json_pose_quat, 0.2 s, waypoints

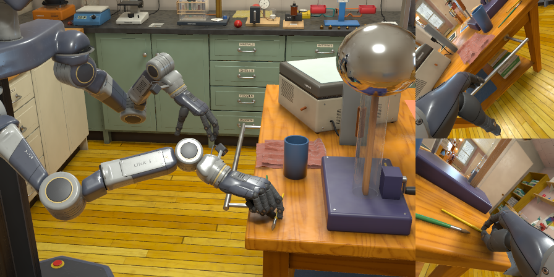R 775 -97 783, 45 -3 -89, 89 -5 45, 0, tips 19 58 117, 21 73 126, 5 33 87, -9 35 63, -20 35 59. L 445 278 797, 0 0 -100, -100 0 0, 96, tips 15 12 123, 21 -106 124, 4 -106 125, -13 -107 122, -28 -104 102. Camera 1026 -1166 1463, -32 86 -40, 94 34 -2
{"right": {"position": [0.775, -0.097, 0.783], "rotation": [0.169, 0.709, 0.667, 0.156], "gripper": 0.000, "thumb": [0.019, 0.058, 0.117], "index": [0.021, 0.073, 0.126], "middle": [0.005, 0.033, 0.087], "ring": [-0.009, 0.035, 0.063], "little": [-0.020, 0.035, 0.059]}, "left": {"position": [0.445, 0.278, 0.797], "rotation": [0.002, 0.707, -0.707, 0.000], "gripper": 0.096, "thumb": [0.015, 0.012, 0.123], "index": [0.021, -0.106, 0.124], "middle": [0.004, -0.106, 0.125], "ring": [-0.013, -0.107, 0.122], "little": [-0.028, -0.104, 0.102]}}

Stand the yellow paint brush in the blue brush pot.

{"right": {"position": [0.760, -0.102, 0.782], "rotation": [0.168, 0.711, 0.666, 0.153], "thumb": [0.020, 0.056, 0.116], "index": [0.020, 0.071, 0.125], "middle": [0.006, 0.033, 0.087], "ring": [-0.010, 0.034, 0.063], "little": [-0.019, 0.035, 0.059]}, "left": {"rotation": [0.001, 0.707, -0.707, 0.000]}}
